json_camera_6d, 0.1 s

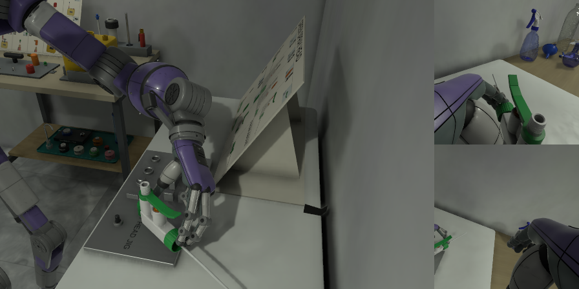R -293 -128 340, -3 83 56, 86 30 -41, 96, tips 15 -12 123, 21 106 124, 4 106 125, -13 107 122. L -85 125 607, -49 87 2, -70 -41 59, 88, tips 15 5 125, 24 -98 126, 6 -99 125, -11 -43 56. Camera 508, 3 -83 -56
{"right": {"position": [-0.293, -0.128, 0.340], "rotation": [0.506, -0.470, 0.724, 0.862, 0.300, -0.408], "gripper": 0.096, "thumb": [0.015, -0.012, 0.123], "index": [0.021, 0.106, 0.124], "middle": [0.004, 0.106, 0.125], "ring": [-0.013, 0.107, 0.122]}, "left": {"position": [-0.085, 0.125, 0.607], "rotation": [-0.520, -0.276, -0.809, -0.698, -0.408, 0.588], "gripper": 0.088, "thumb": [0.015, 0.005, 0.125], "index": [0.024, -0.098, 0.126], "middle": [0.006, -0.099, 0.125], "ring": [-0.011, -0.043, 0.056]}}

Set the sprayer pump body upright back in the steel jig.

{"right": {"position": [-0.293, -0.128, 0.340], "rotation": [0.506, -0.470, 0.724, 0.862, 0.300, -0.408], "gripper": 0.096, "thumb": [0.015, -0.012, 0.123], "index": [0.021, 0.106, 0.124], "middle": [0.004, 0.106, 0.125], "ring": [-0.013, 0.107, 0.122]}, "left": {"position": [-0.086, 0.138, 0.614], "rotation": [-0.501, -0.305, -0.810, -0.701, -0.407, 0.586], "gripper": 0.073, "thumb": [0.015, -0.007, 0.126], "index": [0.024, -0.091, 0.128], "middle": [0.006, -0.093, 0.126], "ring": [-0.011, -0.043, 0.056]}}
